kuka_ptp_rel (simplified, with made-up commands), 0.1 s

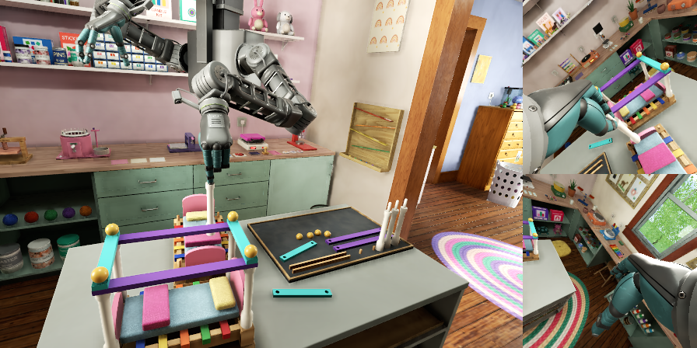R joints 112 15 -91 92 -105 86 -102, 544 49 517, 0 0 -100, 100 0 0, 96, tips 15 -12 123, 21 106 124, 4 106 125, -13 107 122. L joints 31 50 -18 93 23 -90 58, 589 504 288, -1 0 -100, -65 -76 0, 0, tips 15 -37 124, 16 -56 126, 6 -44 66, -10 -41 59. Torso joints 604. Base. Camera 1006 908 507, -79 -51 -34, -56 82 6

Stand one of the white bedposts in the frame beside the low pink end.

L: PTP_REL {A1 2.55, A2 -2.71, A3 -1.90, A4 -3.33, A5 -1.85, A6 0.67, A7 -0.06}
L: GRIP(0.3)
